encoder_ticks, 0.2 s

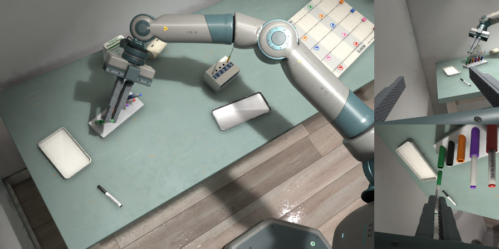R joints 105 34 -123 50 -13 68 65, 805 -233 125, 14 76 -64, -91 -16 -38, 8. L joints 26 40 12 124 -96 64 -16, 616 277 227, 69 -72 -9, -72 -69 -4, 128. Torso joints 547. Camera 645 231 1133, -4 -45 -89, -97 -21 15
3240,2437,647,2618,1897,2820,2786,8,2340,2498,2181,3456,956,2781,1870,128,547

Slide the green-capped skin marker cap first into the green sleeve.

3231,2431,649,2601,1899,2827,2780,0,2340,2498,2181,3456,956,2781,1870,128,547
